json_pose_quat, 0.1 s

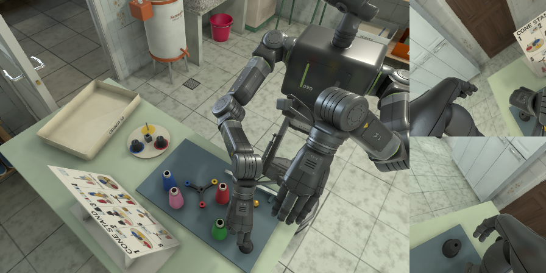R 638 3 121, -1 0 -100, 91 42 -1, 47, tips 15 16 124, 24 78 126, 7 77 126, -10 40 66, -21 39 59. L 603 73 380, 0 0 -100, -100 0 0, 96, tips 15 12 123, 21 -106 124, 4 -106 125, -13 -107 122, -28 -104 102. Camera 938 78 941, -51 -36 -78, -56 83 -1
{"right": {"position": [0.638, 0.003, 0.121], "rotation": [0.003, -0.538, -0.843, 0.001], "gripper": 0.047, "thumb": [0.015, 0.016, 0.124], "index": [0.024, 0.078, 0.126], "middle": [0.007, 0.077, 0.126], "ring": [-0.010, 0.040, 0.066], "little": [-0.021, 0.039, 0.059]}, "left": {"position": [0.603, 0.073, 0.380], "rotation": [0.001, 0.708, -0.706, -0.002], "gripper": 0.096, "thumb": [0.015, 0.012, 0.123], "index": [0.021, -0.106, 0.124], "middle": [0.004, -0.106, 0.125], "ring": [-0.013, -0.107, 0.122], "little": [-0.028, -0.104, 0.102]}}

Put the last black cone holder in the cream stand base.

{"right": {"position": [0.642, 0.029, 0.083], "rotation": [0.000, -0.538, -0.843, 0.000], "thumb": [0.015, 0.015, 0.124]}}
